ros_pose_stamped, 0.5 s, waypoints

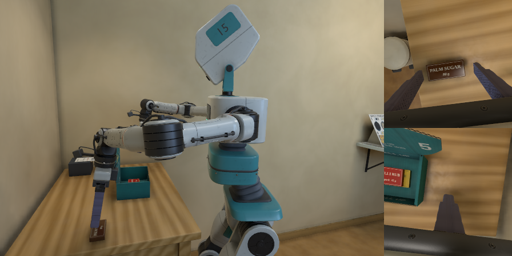R 504 -275 141, 17 4 -98, 25 -97 0, 0. L 521 252 64, 16 5 -99, 30 -95 0, 112. Base. Camera 211 947 468, 0 -99 -16, -100 -1 2
right_pose: {position: {x: 0.5040, y: -0.2750, z: 0.1414}, orientation: {x: -0.988, y: -0.124, z: -0.089, w: 0.009}}
right_gripper: {position: 0.0000}
left_pose: {position: {x: 0.5213, y: 0.2523, z: 0.0638}, orientation: {x: -0.985, y: -0.153, z: -0.084, w: 0.013}}
left_gripper: {position: 0.1117}
base: {forward: 0.0000, left: 0.0000, turn_left: 0.000}

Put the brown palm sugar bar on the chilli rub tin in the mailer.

right_pose: {position: {x: 0.5040, y: -0.2748, z: 0.1415}, orientation: {x: -0.988, y: -0.124, z: -0.089, w: 0.009}}
left_pose: {position: {x: 0.5165, y: 0.2543, z: 0.0259}, orientation: {x: -0.984, y: -0.157, z: -0.085, w: 0.013}}
left_gripper: {position: 0.1237}
base: {forward: 0.0001, left: 0.0001, turn_left: 0.000}
